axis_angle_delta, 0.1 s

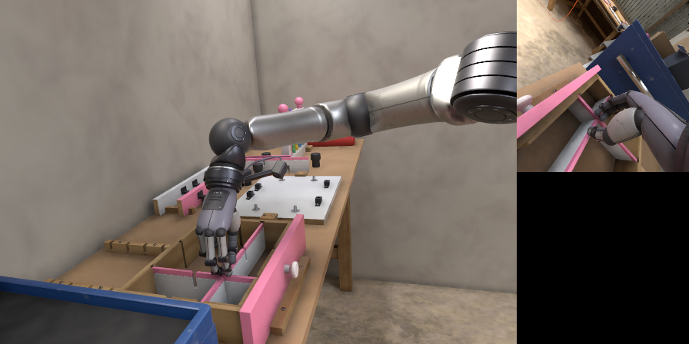R 355 -430 854, -3 -1 -100, 88 48 -3, 19, tips 12 24 105, 20 55 105, 6 55 105, -9 34 55. Base. Camera 637 -6 1135, -63 -73 -27, -74 67 -10

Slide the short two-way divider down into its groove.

position: -0.1 0.0 -0.8; rotation: -0.16 0.99 -0.04 0.3; gripper: 2.0; thumb: 0.0 -0.1 0.0; index: 0.0 0.1 0.1; middle: -0.1 0.1 0.0; ring: 0.0 0.0 -0.1
base: 0.0 0.0 0.0
